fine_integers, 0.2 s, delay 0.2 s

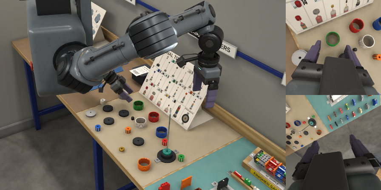R 446 -295 488, 0 0 -100, 0 -100 0, 94. L 360 355 82, 65 -20 -73, -29 -96 0, 72. Base. Camera -47 -1212 1160, 24 80 -55, 96 -27 3
44575,-29525,48813,-31410,8,-7,9400,36000,35478,8203,27959,-4212,10978,7248,0,0,0

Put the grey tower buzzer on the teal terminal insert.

44574,-29522,48805,-31420,9,-4,9400,35525,44255,7426,28338,-3149,11124,7248,5,14,-3
